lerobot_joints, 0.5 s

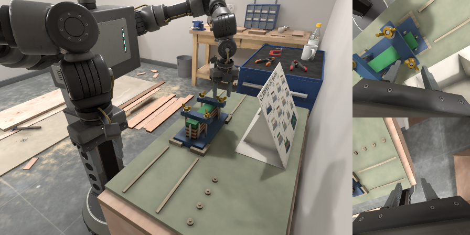R joints 127 55 -123 120 -78 16 -18, 441 -389 255, 0 0 -100, -20 -98 0, 50. L joints 107 24 -116 97 -70 14 110, 546 198 185, 0 0 -100, 79 61 0, 54. Torso joints 779. Base. Camera 752 -627 600, -40 74 -54, 89 46 -2
{"right_j1.pos": 126.6, "right_j2.pos": 54.9, "right_j3.pos": -122.9, "right_j4.pos": 119.6, "right_j5.pos": -78.4, "right_j6.pos": 16.5, "right_j7.pos": -17.8, "right_grip.pos": 45, "left_j1.pos": 107.4, "left_j2.pos": 23.5, "left_j3.pos": -115.5, "left_j4.pos": 97.2, "left_j5.pos": -69.8, "left_j6.pos": 13.5, "left_j7.pos": 110.3, "left_grip.pos": 49, "t1.pos": 779.3, "forward.pos": 0.0, "left.pos": 0.0, "turn_left.pos": 0.0}

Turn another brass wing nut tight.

{"right_j1.pos": 126.6, "right_j2.pos": 55.0, "right_j3.pos": -122.9, "right_j4.pos": 119.6, "right_j5.pos": -78.4, "right_j6.pos": 16.4, "right_j7.pos": -17.8, "right_grip.pos": 45, "left_j1.pos": 103.6, "left_j2.pos": 24.1, "left_j3.pos": -112.3, "left_j4.pos": 96.2, "left_j5.pos": -72.3, "left_j6.pos": 10.5, "left_j7.pos": 153.0, "left_grip.pos": 42, "t1.pos": 779.5, "forward.pos": -0.1, "left.pos": 0.0, "turn_left.pos": 0.0}
